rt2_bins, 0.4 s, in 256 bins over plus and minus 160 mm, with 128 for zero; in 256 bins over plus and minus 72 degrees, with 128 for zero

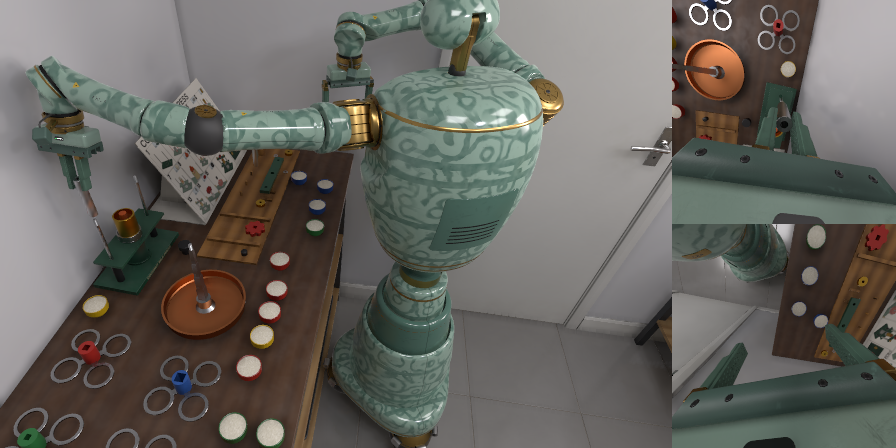R 313 161 314, 0 -1 -100, 0 100 -1, 110. L 86 820 322, -18 9 -98, 46 89 0, 19. Base. Camera -765 526 892, 71 -23 -67, -28 -96 4

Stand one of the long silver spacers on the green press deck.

0 128 128 128 128 128 128 0 126 129 118 128 128 128 255 128 128 128
